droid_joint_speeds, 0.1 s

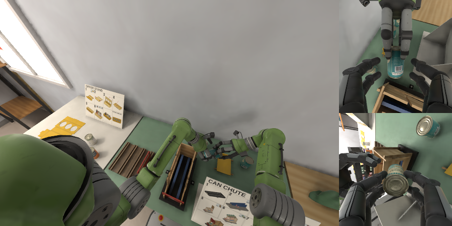R joints 10 3 71 15 105 -147 128, 493 -105 231, -26 72 -65, 22 -61 -76, 34, tips 19 -24 146, 18 25 146, -18 27 146, -18 -26 146. L joints -17 -28 67 74 65 -106 76, 474 -54 253, 22 -60 -77, -94 -34 0, 67, tips 18 41 147, 18 -41 146, -18 -41 147, -18 42 147. Torso joints 827. Base. Camera 108 29 874, 64 26 -73, 37 -93 0

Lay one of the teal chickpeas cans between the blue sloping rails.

[0.00, 0.00, 0.00, 0.00, 0.00, 0.00, 0.00, 0.85, 0.000, 0.000, 0.000, 0.000, 0.000, 0.000, 0.000, 0.000, 0.000, 0.000, 0.000, 0.000, -0.19, 0.17, -0.22, -0.13, -0.23, 0.33, -0.10, 0.48, 0.000, 0.000, 0.000, 0.000, 0.000, 0.000, 0.000, 0.000, 0.000, 0.000, 0.000, 0.000, 0.000, 0.000, 0.000, 0.00]
